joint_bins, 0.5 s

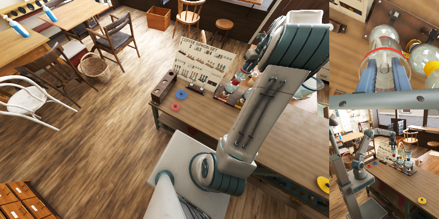R joints -17 37 -22 77 13 67 -36, 652 32 1049, 2 -1 -100, 50 -86 2, 23. Torso joints 530. Base. Camera -23 183 1521, 39 23 -89, 52 -86 0

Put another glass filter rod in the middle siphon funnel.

127 120 128 108 124 155 134 52 128 128 128 128
